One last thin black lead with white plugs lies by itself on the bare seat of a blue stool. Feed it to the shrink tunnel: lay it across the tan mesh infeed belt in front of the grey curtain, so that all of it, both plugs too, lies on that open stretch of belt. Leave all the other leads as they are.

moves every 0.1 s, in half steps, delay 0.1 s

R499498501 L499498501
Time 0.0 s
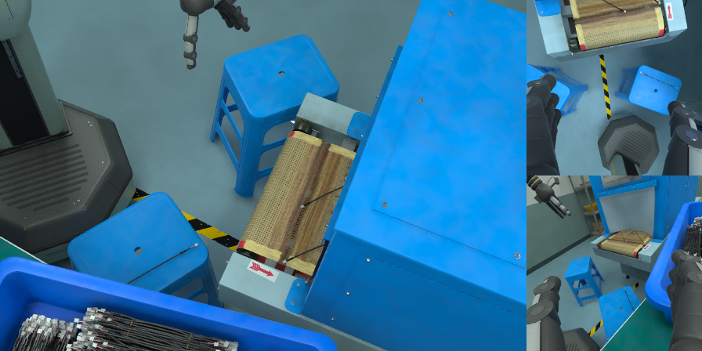C560 R385757367591520537535515407126t500425645i523574647m500574647r477574647e270766394 L492753475528592471439494421126t500576645i523426647m500426647r477426647e461686569

Li500498499r500498499
Li500490495r500490495
Li500486493r500486493
Li500480489r500480489
Li500484491r500484491
Li500487491r500487491
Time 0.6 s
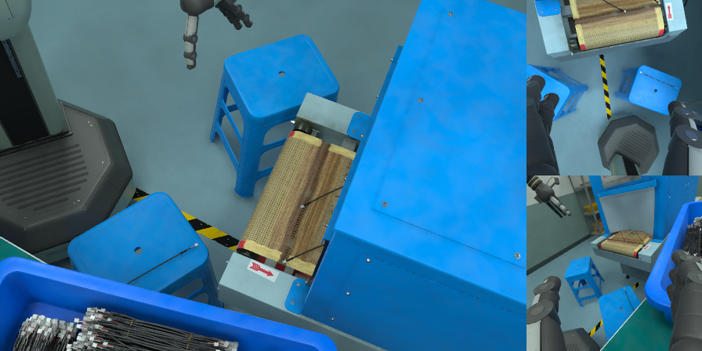C560 R385757367591520537535515407126t500425645i523574647m500574647r477574647e270766394 L492753475528592471439494421126t500576645i523413640m500426647r477413640e461686569

Li500491492r500491492
hold
Li500496496r500496496
L495504491497500503500t500496500m500504500
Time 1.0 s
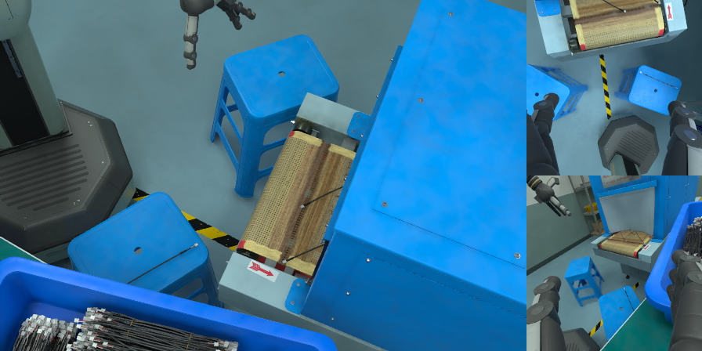C560 R385757367591520537535515407126t500425645i523574647m500574647r477574647e270766394 L492753475528592471439494421126t500576645i523400631m500426647r477400631e461686569

L488514475492498510500t500493500m500508500
L484526461488496516500t500490500m500510500
L480538451483496520500t500489500m500511500
L477546445482494525500t500490500m500511500
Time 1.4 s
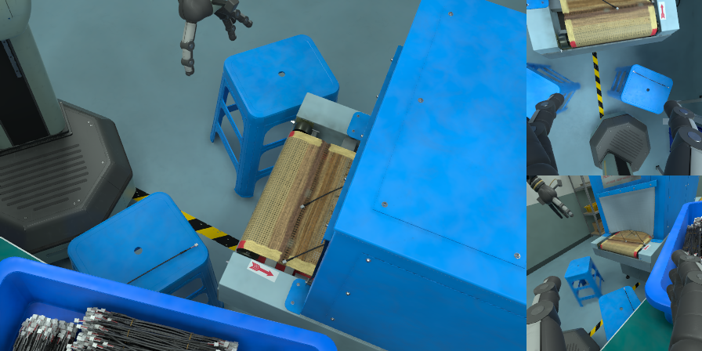C560 R385757367591520537535515407126t500425645i523574647m500574647r477574647e270766394 L490756470522592467440486421118t500569645i523398629m500433647r477398629e465689567

L477552442483490529500t500492500m500511500
L480556442483488532500t500494500m500511500
L482558444483488532500t500494500m500511500
L483558448484486533500t500494499m500511497
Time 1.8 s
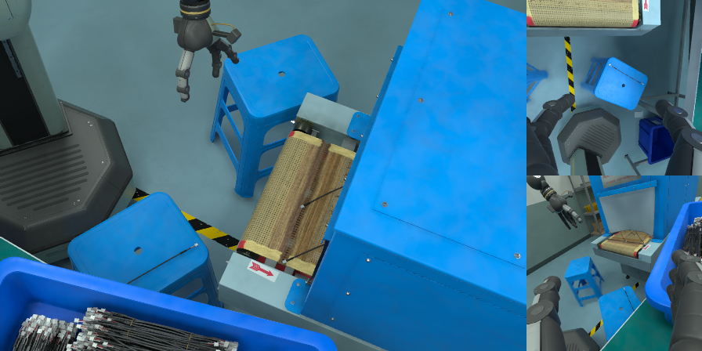C560 R385757367591520537535515407126t500425645i523574647m500574647r477574647e270766394 L485768457506590457451465420096t500559646i523398629m500446647r477398629e476698563

L484558450487486533500t500493499m500511493
L485558451491486532500t500492499m500511489
L487558453494484532500t500491500m500511487
L487558455496484534500t500491497m500511490
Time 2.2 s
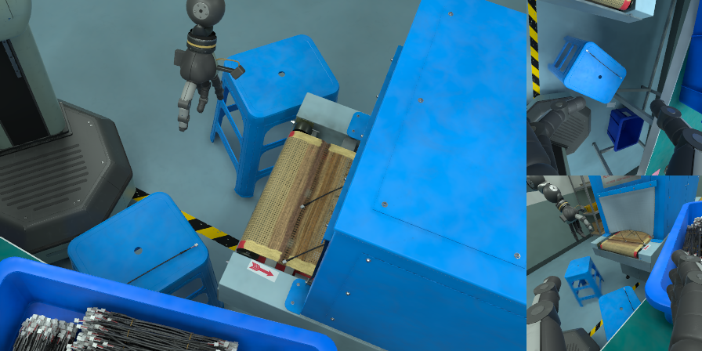C560 R385757368591520537535515407126t500425645i523574647m500574647r477574647e270766394 L482781445488585448471447420074t500552645i523398629m500461641r477398629e484708557

L487560455497484535500t500490494m500510494
L488560454501484534500t500491491m500503498
L488560454503484533500t500491488m500503499
L488564454505484533500t500491488m500504499
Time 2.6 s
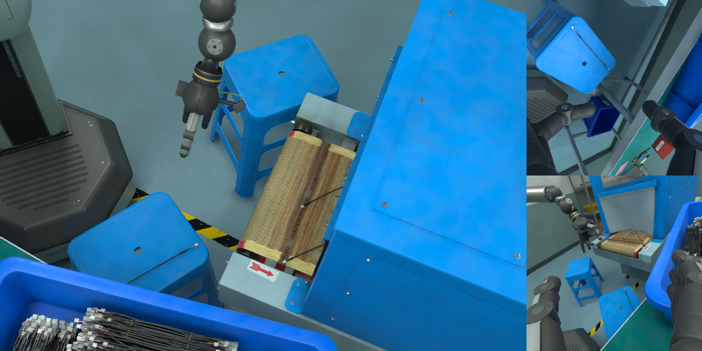C560 R385757367591520537535515407126t500425645i523574647m500574647r477574647e270766394 L479794435474579445495442419051t500541641i523398629m500472631r477398629e491719548

L489562456510484532500t500490492m500504500
L489564456513484532500t500492496
L488568454515484532500t500499503m500501500
L488568454518486529500t500500502i500501501m500509496r500501501
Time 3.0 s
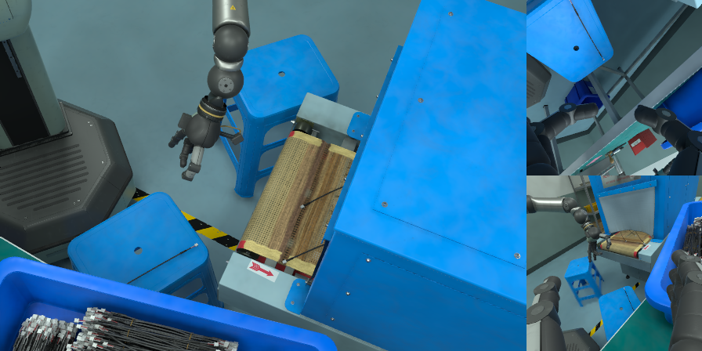C560 R385757367591520537535515407126t500425645i523574647m500574647r477574647e270766394 L477809424461575446519450416037t500530629i523398629m500475631r477398629e496734536

L487572453520486528500t500497500i500499500m500500499r500499500
L484574452521486527500m500499500
L482576454524486524500m500496502
L478582452527486521500
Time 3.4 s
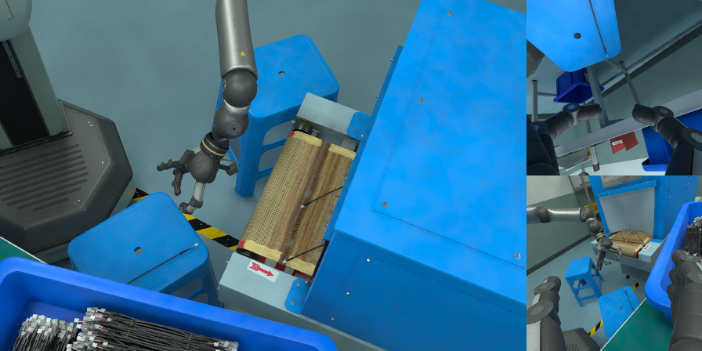C560 R386757367591520537535515407126t500425645i523574647m500574647r477574647e270766394 L474825414450572453537469413033t500528630i523397628m500478629r477397628e496752520

L475588452529488517500
L471590456529488514500
L465594459528488510500
L463586468524490505500
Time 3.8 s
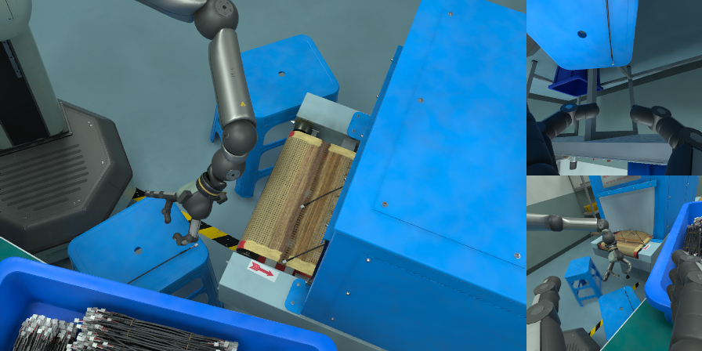C560 R385757367591520537535515407126t500425645i523574647m500574647r477574647e270766394 L468844404442573463549495413033t500526629i523397629m500476630r477397629e491765498

L463576477520492501500
L467562487514494498500
L472548493507494496500
L479536498503496494500
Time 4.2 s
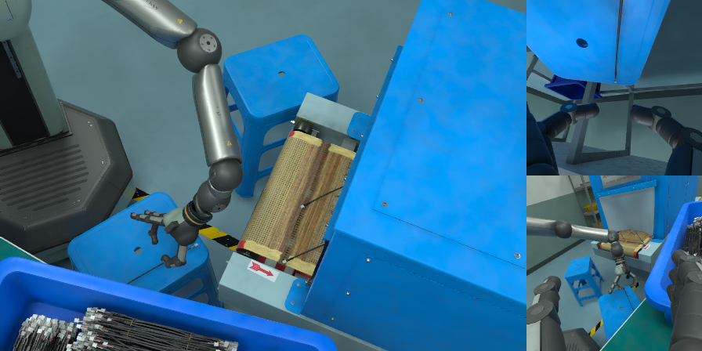C560 R385757367591520537535515407126t500425645i523574647m500574647r477574647e270766394 L460861399442577471554509416033t500526629i523397629m500476630r477397629e482772483

L483524502
L490512501
hold
L499498501
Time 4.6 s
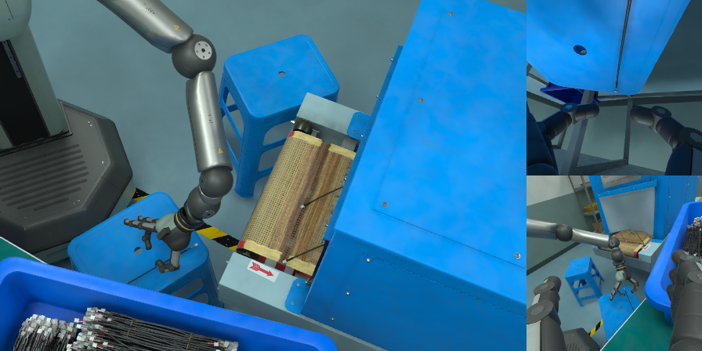C560 R385757367591520537535515407126t500425645i523574647m500574647r477574647e270766394 L457867398445578472555509417033t500526629i523397629m500476630r477397629e480775482

hold
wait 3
L500496503
hold
hold
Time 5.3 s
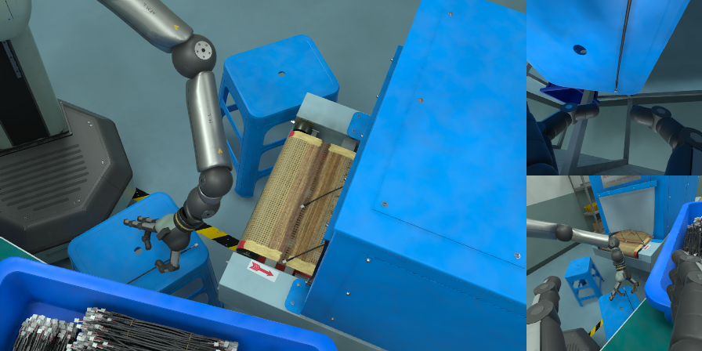C560 R385757367591520537535515407126t500425645i523574647m500574647r477574647e270766394 L457867398445578472555509417033t500526629i523397629m500476630r477397629e480775483

L497500503
L490516498t500496500m500504500
L485534495t500495500m500505500
L482548495t500495500
L486552496t500496500m500505500
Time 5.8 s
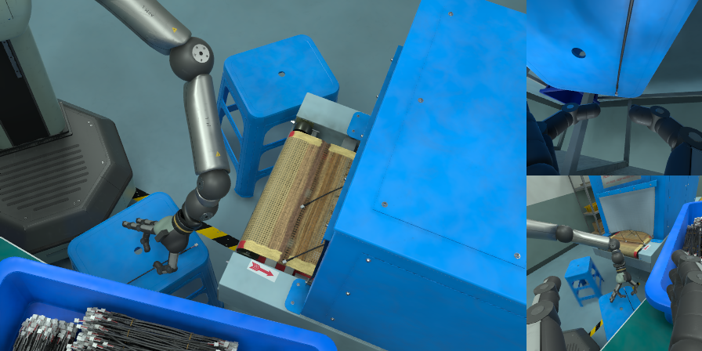C560 R385757367591520537535515407126t500425645i523574647m500574647r477574647e270766394 L455871398444578472555509417028t500524629i523397629m500478631r477397629e478777481

L490552498t500497500m500504500
L494548500
L499540501t500497500
L499534501t500500499i500501501m500503499r500501501
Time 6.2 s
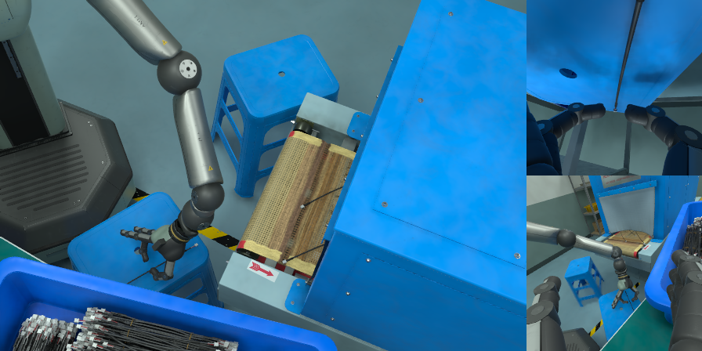C560 R385757367591520537535515407126t500425645i523574647m500574647r477574647e270766394 L453882397444578472555509417020t500521629i523397629m500483630r477397629e472781474

L500524500t500497498i500503503m500507497r500503503
L499516501t500498499i500501500m500500501r500501500
L500506503t500498499i500501500m500502499r500501500
L498504504t500499501i500499499m500496502r500498498
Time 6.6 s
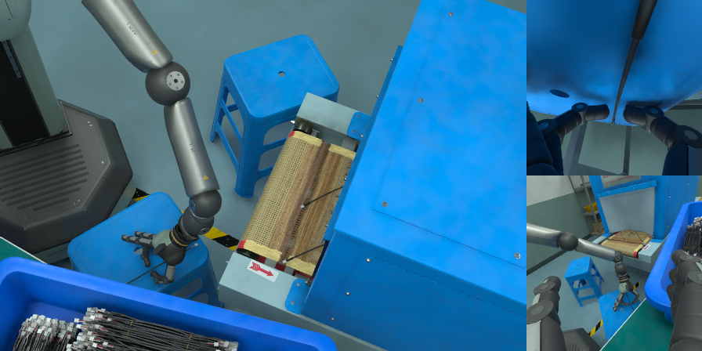C560 R385757367591520537535515407126t500425645i523574647m500574647r477574647e270766394 L453888396444578471555509417013t500518628i523397629m500488629r477399631e466782468

Li500501501
Lt500500502
Lt500500502m500502500
Lt500496502m500505500
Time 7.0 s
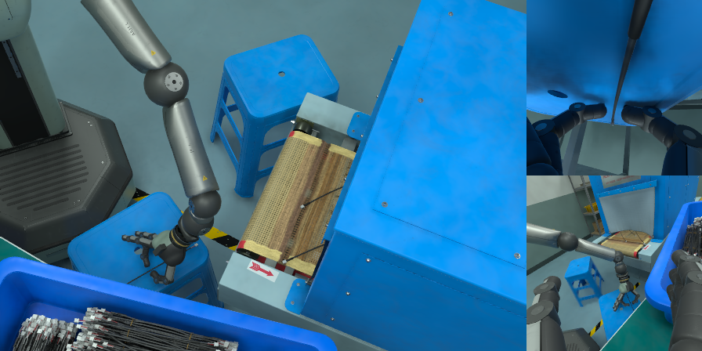C560 R385757367591520537535515407126t500425645i523574647m500574647r477574647e270766394 L453888396445578471555509417015t500517628i523396627m500484631r477397629e466782468

Lt500496501
Lt500496501m500505500
Lt500497501m500505500
Lt500497501m500505500
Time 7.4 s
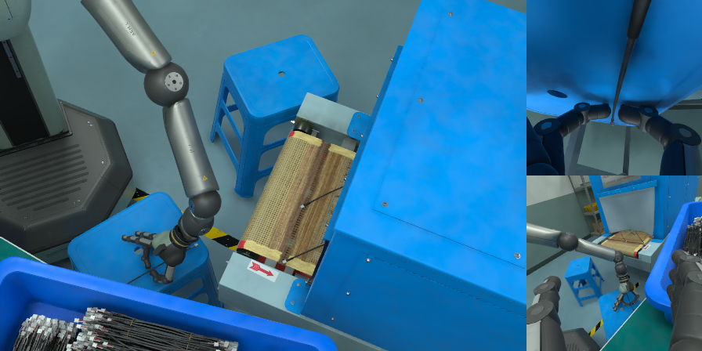C560 R385757367591520537535515407126t500425645i523574647m500574647r477574647e270766394 L453888396445578471555509417006t500513628i523396627m500490631r477397629e466782468

Lt500497501m500505500
Lt500497501m500504500
Lt500497501
Lt500496501
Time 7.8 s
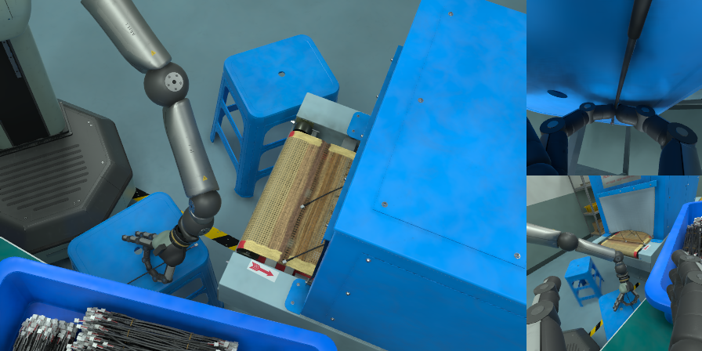C560 R385757367591520537535515407126t500425645i523574647m500574647r477574647e270766394 L453888396445578471555509417000t500510628i523396627m500494631r477397629e466782468

Lt500501500m500502499
Lt500499498i500505504m500506496r500504504
Li500506505r500506505
L498502507t500498499i500506505r500506505
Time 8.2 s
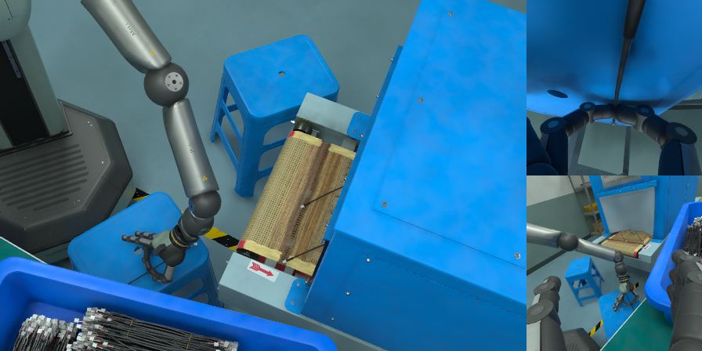C560 R385757367591520537535515407126t500425645i523574647m500574647r477574647e270766394 L453888396445578471555509417000t500510628i523396628m500494631r477398630e466782468

L498494504i500506505r500506505
L498486504i500506505r500506505
L500474503i500506505r500506505
L500464503i500506505m500504498
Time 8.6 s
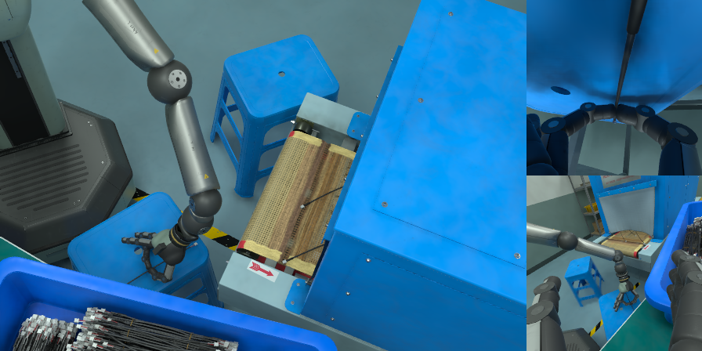C560 R385757367591520537535515407126t500425645i523574647m500574647r477574647e270766394 L453887397445578472555509417000t500510629i523402632m500495631r477405636e467782469

L499448501t500498499i500506505m500503499r500501500
L499436501i500506504r500498498
L499436501i500506504r500497497
L497446503i500503502r500495496
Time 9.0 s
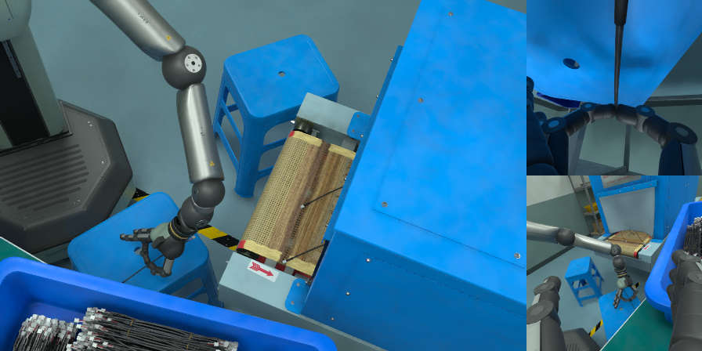C560 R385757367591520537535515407126t500425645i523574647m500574647r477574647e270766394 L453875397445578471555509417000t500510629i523408637m500495631r477410639e475779478

L499470501
hold
L499498501
hold
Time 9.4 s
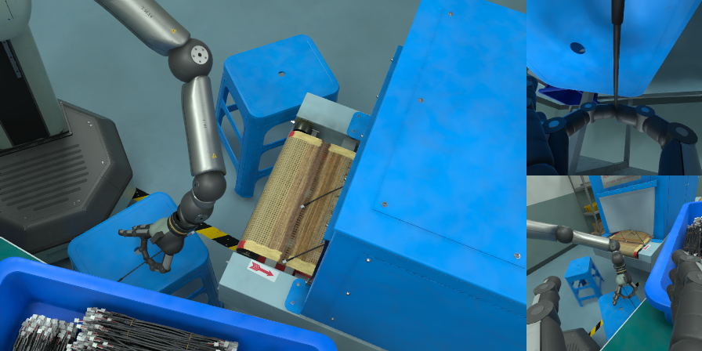C560 R385757367591520537535515407126t500425645i523574647m500574647r477574647e270766394 L453870397445578472555509417000t500510629i523410639m500495631r477410639e478777481

L501494504
L510480505
L521464508500498500500
L531444510500496500500
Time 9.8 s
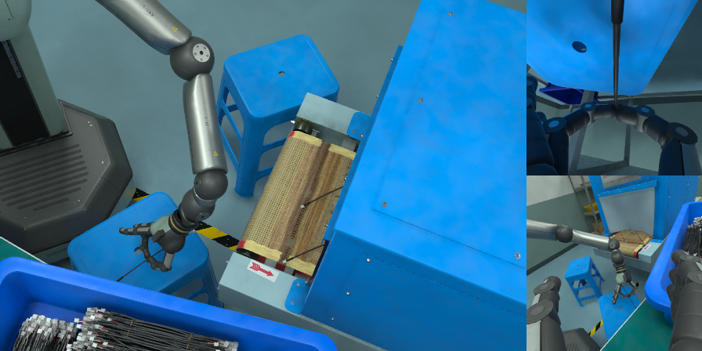C560 R385757367591520537535515407126t500425645i523574647m500574647r477574647e270766394 L455867397445578472555509417000t500510629i523410639m500495631r477410639e479777482

L538430515500494500500
L545416516500490500500
L550410519500488500500
L551408521500486500500
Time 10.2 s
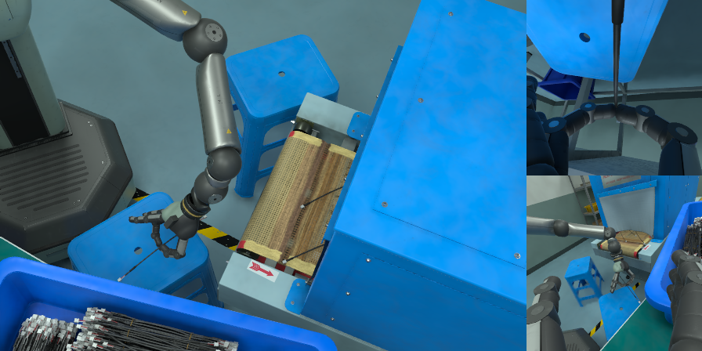C560 R385757367591520537535515407126t500425645i523574647m500574647r477574647e270766394 L463852400447579468560509421000t500510629i523410639m500495631r477409639e486770490

L553408520499484501500
L554412521499482501500
L558412523500480500500
L561416523500480500500
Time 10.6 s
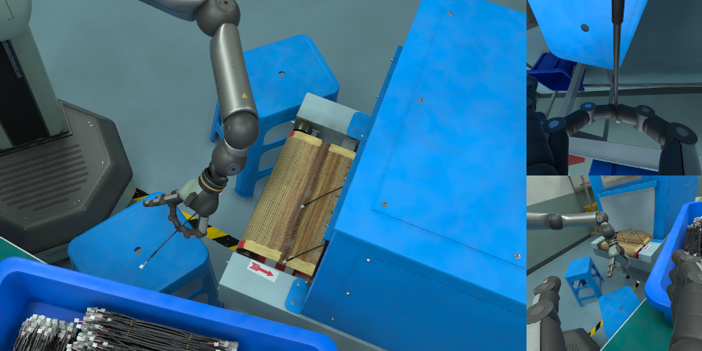C560 R385757367591520537535515407126t500425645i523574647m500574647r477574647e270766394 L476833404452579461570508429000t500510629i523410639m500495631r477409639e492761501

L567424523499480501500
L574434528499480499500
L582442531499482499500
L588454531500482500500
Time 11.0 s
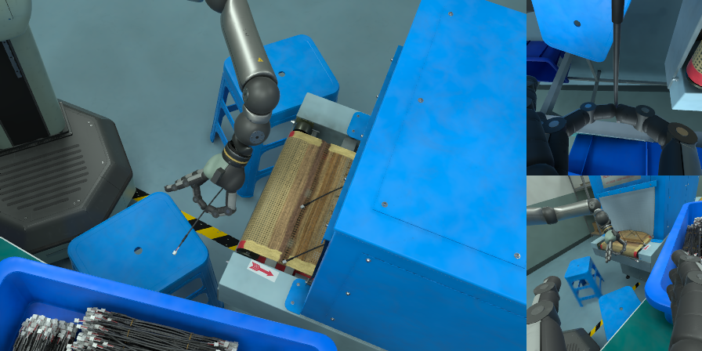C560 R385757367591520537535515407126t500425645i523574647m500574647r477574647e270766394 L492817410459579454580507441000t500510629i523410639m500495631r477409639e496753511

L593466531500482500500
L595480533500482500500
L597490536500484500500
L597504536499486499500
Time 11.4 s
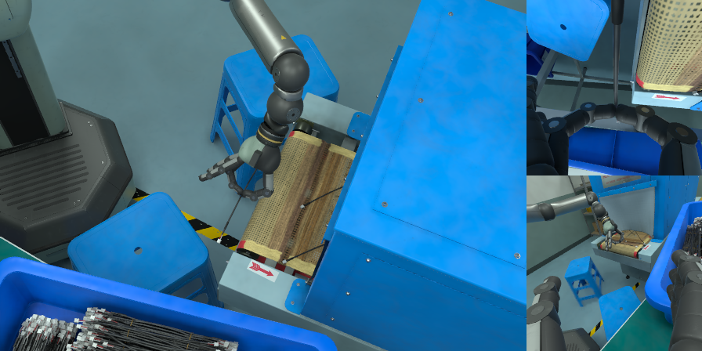C560 R385757367591520537535515407126t500425645i523574647m500574647r477574647e270766394 L513811416465579449588508452000t500510629i523410639m500495631r477409639e497747515

L589520533499488499500
L579530528501492499500
L563532521e500488441
L545528516e498484445
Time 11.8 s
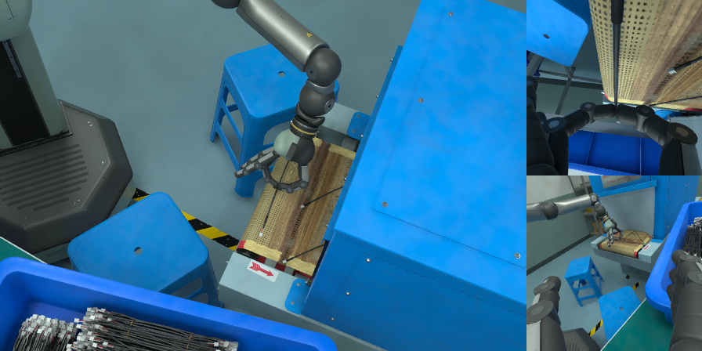C560 R386757368591520537535515407126t500425645i523574647m500574647r477574647e270766394 L531816422468578446591508459000t500510629i523410639m500495631r477409639e498747509

L533520513500498497500e498490456
L515510508
hold
hold
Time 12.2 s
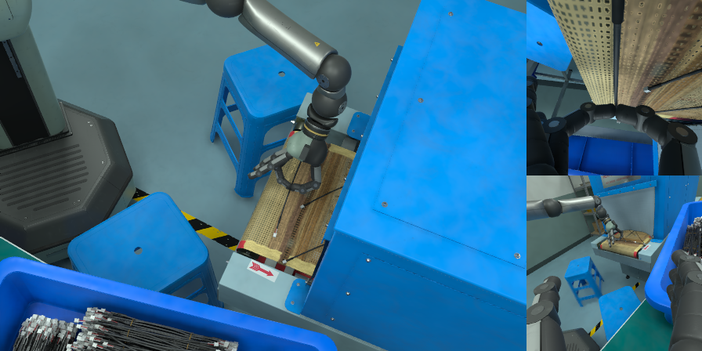C560 R386757367591520537535515407126t500425645i523574647m500574647r477574647e270766394 L538820425470578446591507459000t500510629i523410639m500495631r477409639e497744501

hold
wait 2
L494498500
hold
hold
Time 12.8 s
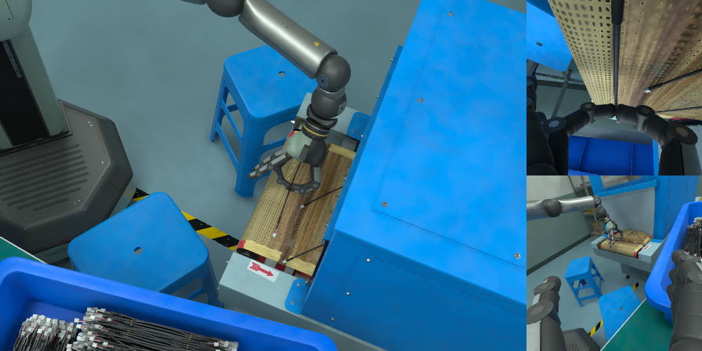C560 R386757367591520537535515407126t500425645i523574647m500574647r477574647e270766394 L537820424470578446591507459000t500510629i523410639m500495631r477409639e497744501

L496496501
hold
hold
L499514501
L501530501e497508476
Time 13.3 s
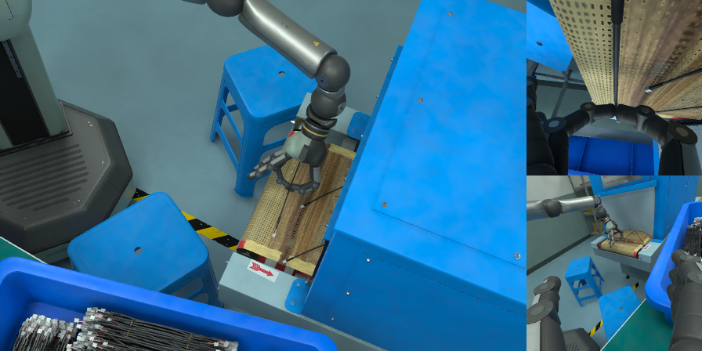C560 R386757367591520537535515407126t500425645i523574647m500574647r477574647e270766394 L537820424470578446591507459000t500510629i523410639m500495631r477409639e497744501

L501532499e496508474
L500524500e495508480
L496516501
L497510503
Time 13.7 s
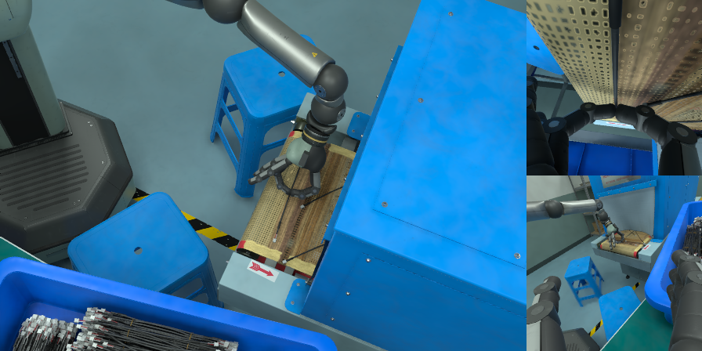C560 R386757367591520537535515407126t500425645i523574647m500574647r477574647e270766394 L538826424470578446591507459000t500510629i523410639m500495631r477409639e497746498

hold
hold
hold
Li500499500m500502499r500496497
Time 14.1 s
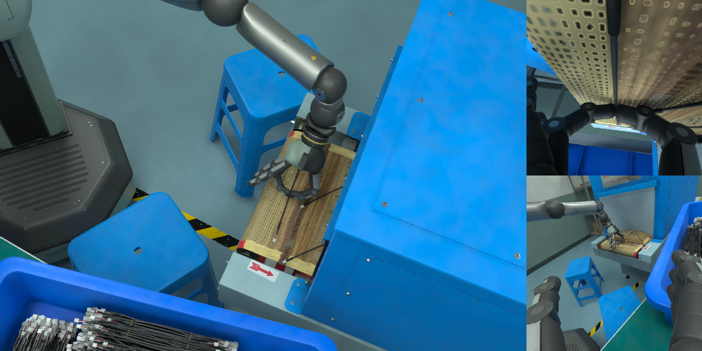C560 R386757367591520537535515407126t500425645i523574647m500574647r477574647e270766394 L538828424470578446591507459000t500510629i523410639m500495631r477409639e496747497

L496494501t500499500i500499500m500501500r500498499
Lt500501500i500501500m500499500r500499500
L497492503i500499499
L497484503t500504500i500495496m500495499r500495496
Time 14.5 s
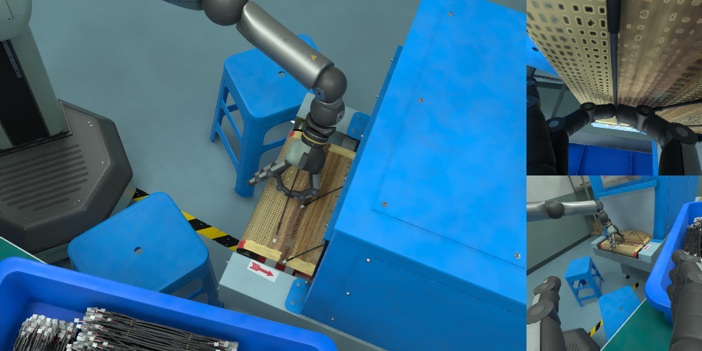C560 R386757367591520537535515407126t500425645i523574647m500574647r477574647e270766394 L538828424470578446591507459000t500510629i523410639m500494632r477409638e496746497

L496470501t500507500i500490493m500492499
L489450502t500510501i500491493m500489500r500495496
L481434506t500512500i500493494m500488500r500490492
L468422513499500499500t500513500m500488500
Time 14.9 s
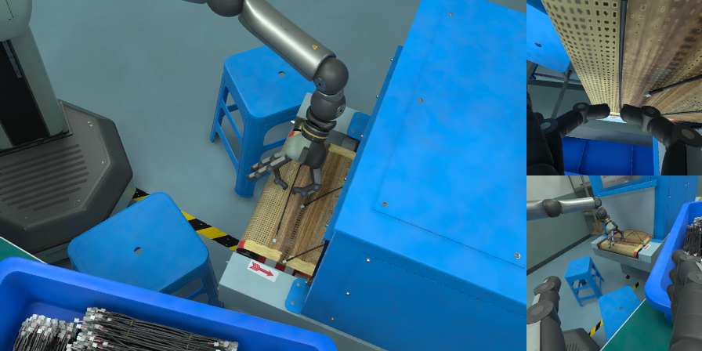C560 R386757367591520537535515407126t500425645i523574647m500574647r477574647e270766394 L537820424470579446591507459014t500517629i523401633m500486631r477407637e497744501

L454416518497500497500t500511501i500497497m500490500r500492493
L445422523499500496500t500507501m500493500
L442438523497502497500t500502501r500498498
L448458517497502497500t500500499r500498498
